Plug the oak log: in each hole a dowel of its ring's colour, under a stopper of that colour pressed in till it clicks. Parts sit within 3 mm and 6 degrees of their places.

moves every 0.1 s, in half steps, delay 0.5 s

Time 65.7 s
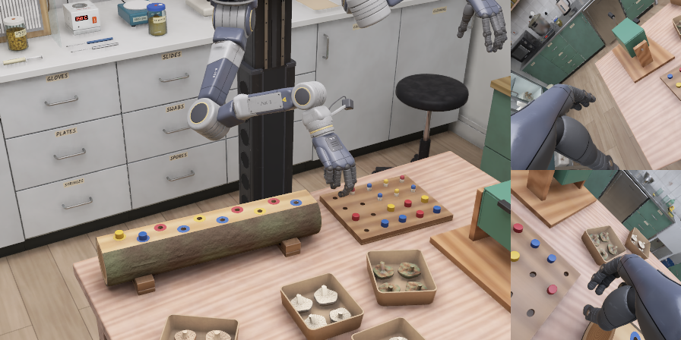C530 R554735629499600500557501418022t515528624i524565625m506565625r490540566l478539560e470711678 L644669710500600500453500588096t515512623i521394624m504394625r487393622l472396602e571644707

hold
R499498502
hold
hold
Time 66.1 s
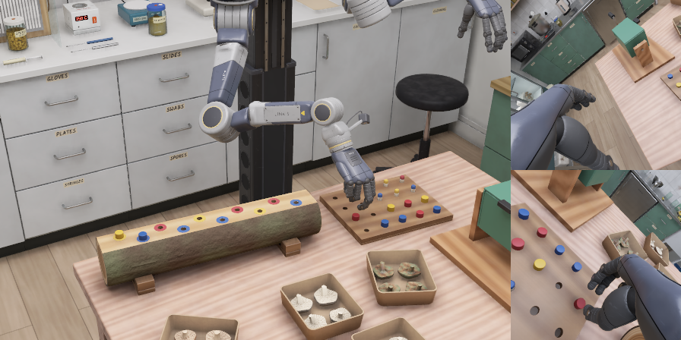C530 R562747632500600500558500419022t515528624i524565625m506565625r490540566l478539560e475714680 L645669710500600500453500588096t515512623i521394624m504394625r487393622l472396602e571644707

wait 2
R497498500
hold
R499500502
hold
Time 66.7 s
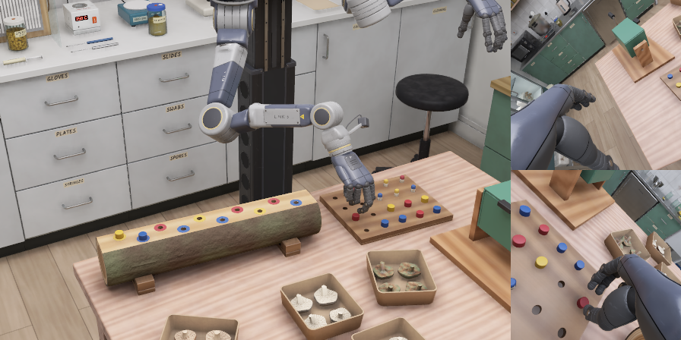C530 R562747632500600500558500419022t515528624i524565625m506565625r490540566l478539560e474714681 L645669710500600500453500588096t515512623i521394624m504394625r487393622l472396602e571644707

hold
R499516504
R500534506t500505500i500496500m500496500
R500536503i500495500m500495500
R500528503t500505500i500495500m500495500
Rt500505500i500495500m500495500
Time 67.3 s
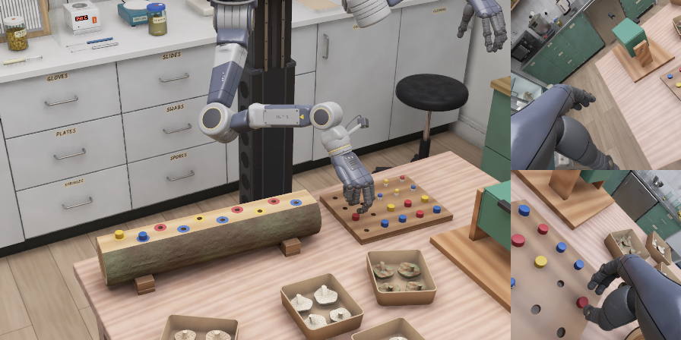C530 R562747632500600500558500419022t515528624i524565625m506565625r490540566l478539560e474714681 L645669710500600500453500588096t515512623i521394624m504394625r487393622l472396602e571644707

R497504503t500500499i500495500m500500499
Ri500494500
Rt500506498i499498499m500497499l500500499
Rt501512498i499498498m500495499r500500497l501500497
